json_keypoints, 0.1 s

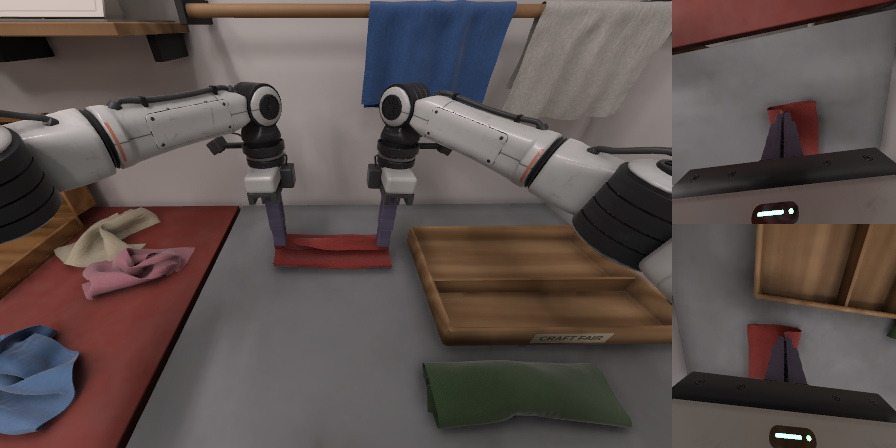R 581 -97 56, -5 3 -100, -100 0 5, 3. L 583 116 55, -5 -3 -100, 100 0 -5, 3. Base. Camera 157 0 413, 80 0 -60, 0 -100 0
{"right": {"points": [586.3, -101.1, 175.4, 592.0, -97.2, 55.0, 569.5, -97.3, 56.1]}, "left": {"points": [588.8, 119.3, 175.2, 594.6, 115.6, 54.8, 572.0, 115.6, 55.9]}, "base": [0.0, 0.0, 0.000]}

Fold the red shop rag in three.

{"right": {"points": [598.0, -101.0, 166.3, 603.4, -97.2, 46.0, 580.2, -97.3, 47.2]}, "left": {"points": [601.0, 119.3, 166.1, 606.0, 115.6, 45.7, 582.8, 115.6, 47.0]}, "base": [0.1, 0.0, 0.000]}
